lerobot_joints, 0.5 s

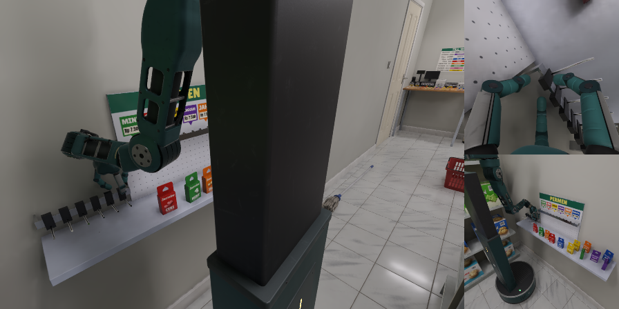R joints -19 12 81 -54 -82 -87, 512 18 108, 26 -17 -95, -36 90 -25, 46, tips 0 -31 153, 27 16 152, -27 16 152. Torso joints 843. Base. Camera -264 277 508, 61 -70 -38, -76 -65 -3
{"j1.pos": -19.1, "j2.pos": 11.8, "j3.pos": 81.2, "j4.pos": -54.4, "j5.pos": -81.8, "j6.pos": -87.5, "grip.pos": 31, "thumb_x.pos": 0.0, "thumb_y.pos": -30.6, "thumb_z.pos": 152.7, "index_x.pos": 27.1, "index_y.pos": 15.7, "index_z.pos": 152.5, "middle_x.pos": -27.1, "middle_y.pos": 15.6, "middle_z.pos": 152.5, "t1.pos": 843.2, "forward.pos": 0.0, "left.pos": 0.0, "turn_left.pos": 0.0}

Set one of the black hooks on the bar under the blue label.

{"j1.pos": -19.3, "j2.pos": 13.4, "j3.pos": 76.1, "j4.pos": -55.4, "j5.pos": -80.0, "j6.pos": -84.7, "grip.pos": 19, "thumb_x.pos": 0.0, "thumb_y.pos": -19.3, "thumb_z.pos": 152.7, "index_x.pos": 19.6, "index_y.pos": 10.6, "index_z.pos": 152.5, "middle_x.pos": -19.6, "middle_y.pos": 10.6, "middle_z.pos": 152.5, "t1.pos": 843.2, "forward.pos": 0.0, "left.pos": 0.0, "turn_left.pos": 0.0}
